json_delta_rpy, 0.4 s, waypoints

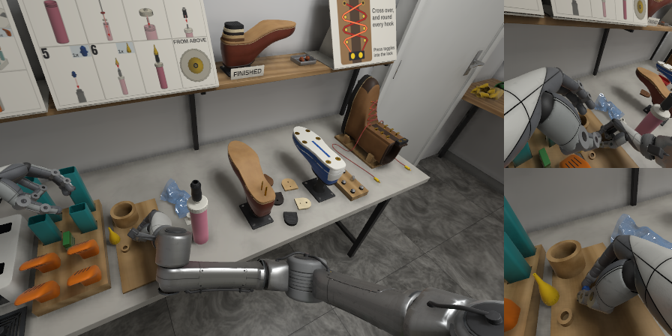R 700 183 29, 34 62 -71, 87 -49 -1, 0, tips 16 38 134, 17 60 136, 7 47 73, -11 44 64. L 678 296 261, -24 -67 -70, -94 34 0, 38, tips 14 -24 134, 26 -78 135, 7 -78 135, -11 -44 71. Base. Camera 176 118 713, 64 -37 -67, -44 -89 7

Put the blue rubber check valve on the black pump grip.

{"right": {"position": {"x": -0.6, "y": -0.3, "z": 26.2}, "rotation": {"roll": -0.1, "pitch": -1.2, "yaw": 0.8}, "thumb": {"thumb_x": 0.9, "thumb_y": 10.5, "thumb_z": -2.8}, "index": {"index_x": 1.7, "index_y": -9.6, "index_z": -3.1}, "middle": {"middle_x": 0.0, "middle_y": 0.0, "middle_z": -3.2}, "ring": {"ring_x": 0.0, "ring_y": 1.5, "ring_z": -3.9}}, "left": {"position": {"x": 0.0, "y": 0.1, "z": 0.0}, "thumb": {"thumb_x": 0.0, "thumb_y": 0.3, "thumb_z": 0.0}, "ring": {"ring_x": 0.0, "ring_y": 0.0, "ring_z": -0.8}}, "base": {"forward": -0.1, "left": 0.1, "turn_left": 0.0}}
